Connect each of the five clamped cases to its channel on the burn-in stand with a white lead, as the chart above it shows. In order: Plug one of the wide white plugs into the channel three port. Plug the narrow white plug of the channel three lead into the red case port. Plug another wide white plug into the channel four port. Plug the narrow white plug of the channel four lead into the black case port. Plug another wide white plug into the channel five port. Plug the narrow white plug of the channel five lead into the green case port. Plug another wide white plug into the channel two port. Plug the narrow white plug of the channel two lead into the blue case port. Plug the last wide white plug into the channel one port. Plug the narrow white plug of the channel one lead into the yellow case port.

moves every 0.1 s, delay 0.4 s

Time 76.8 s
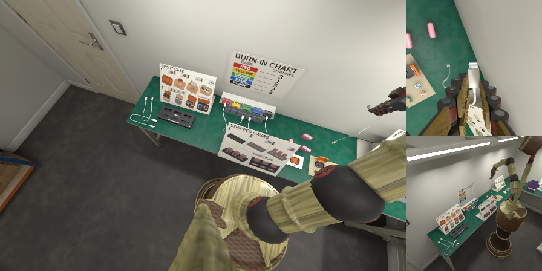C569 R699656350529593522559464572015e603546276

R465490518501499503500
R459490515501500503500
R452493513501500503500
R450497512500500504500
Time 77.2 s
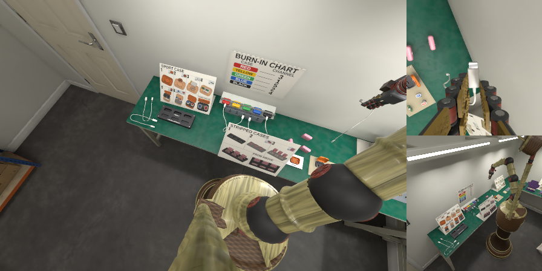C569 R690654357528593523559464572015e599544278

R450506514500501505500
R451515517500502505500
R450527514499502506500
R448535507499503506500
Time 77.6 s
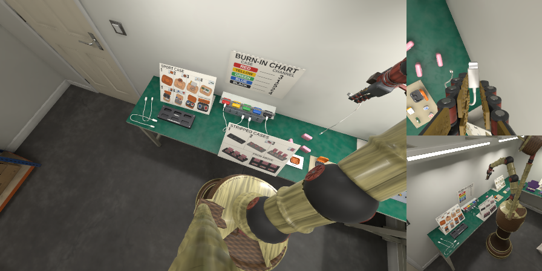C569 R673652363524594524561466572015e590539278

R449544499498504506500
R451547494498505506500
R454550495498507506500
R457551499498510507500
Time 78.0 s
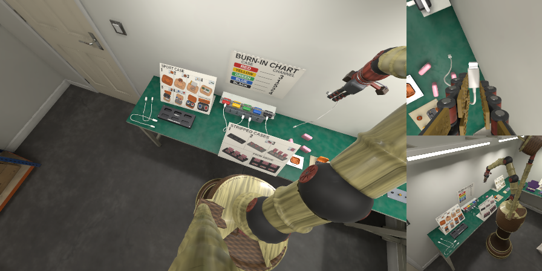C569 R653662368518596522565472570015e585539282

R459552503498513507500
R460553505498515507500
R461550505498517506500
R462546504498520506500
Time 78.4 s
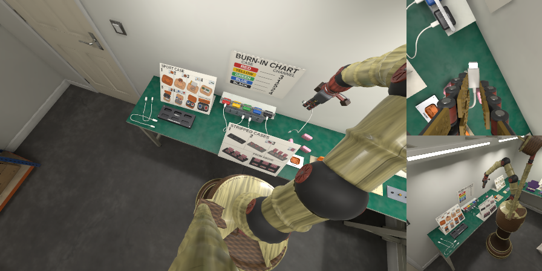C569 R633685368511598516576481562015e584544290

R464540504498525506500
R466536504498530506500
R468533504498533506500
R469533503497533505500
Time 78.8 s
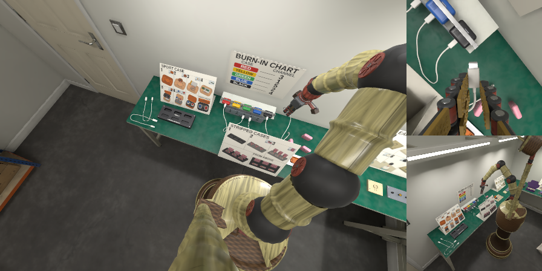C569 R619704369507599511589489544015e583554301

R470534503497533504500
R470538503497531503500
R474547503498525502500
R479555502499516502500
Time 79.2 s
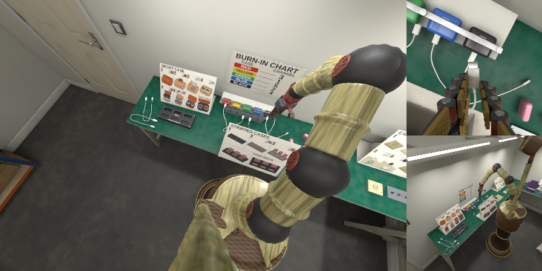C569 R606719371503600505600497502015e580563311

R486554500500508501500
R493546500
R498537500
R500531500
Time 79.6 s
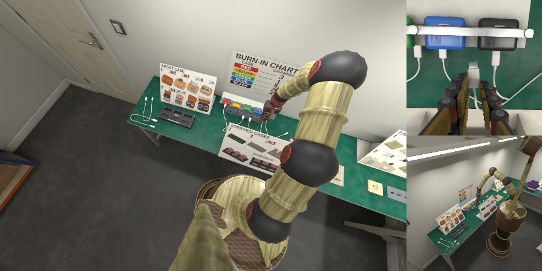C569 R594741372500600499594500466015e578577322

R502520505
R503510508
R503502506
hold
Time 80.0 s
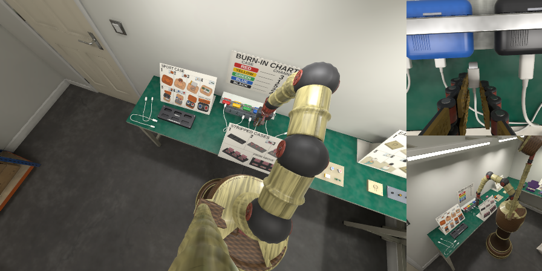C569 R593755372500600500594500465015e579591328

hold
hold
hold
hold
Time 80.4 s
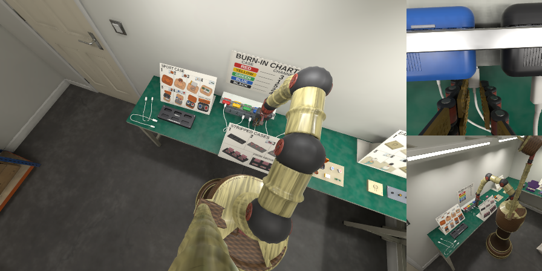C569 R593758375500600500594500466015e579595329

R502499499
hold
hold
hold
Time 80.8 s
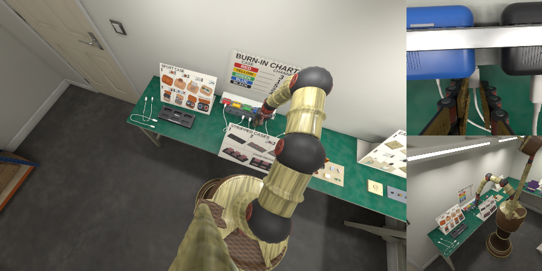C569 R594758375500600500594500466015e579595329

R501498499
R502498501
R503498503
R503498504
R503498504
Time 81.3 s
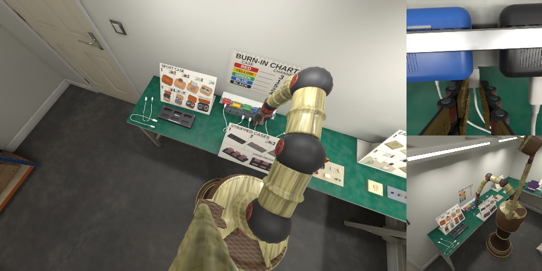C569 R594758375500600500594500466015e579595329

R502497504
R503497504
R503497506
R504496507
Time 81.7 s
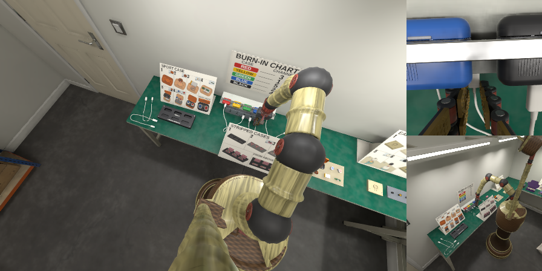C569 R595758377500600500594500466015e580596329

R504496508501500500500
R504496509
R505495510
hold
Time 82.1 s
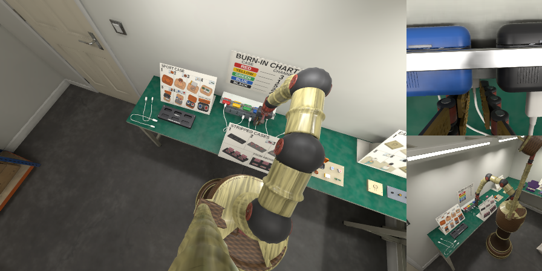C569 R595758378500600499594500466015e580597330

hold
R502497504
R501498501
R500498499
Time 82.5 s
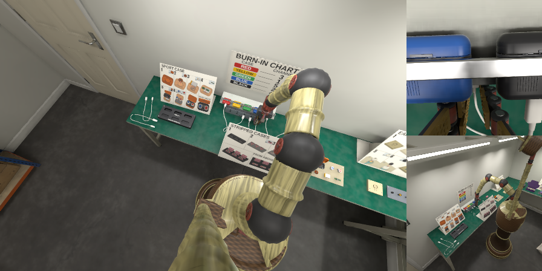C569 R596758379499600498594500466015e580598331

R500499497
hold
R500498497
hold
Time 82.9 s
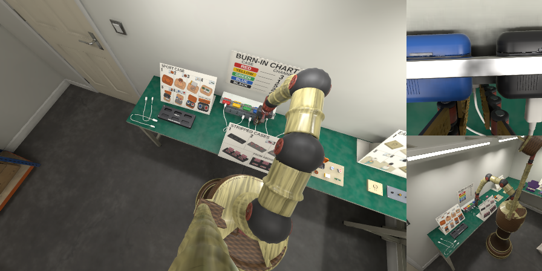C569 R596758379500600500594500466015e580597330

hold
R500498497500500500511
hold
hold
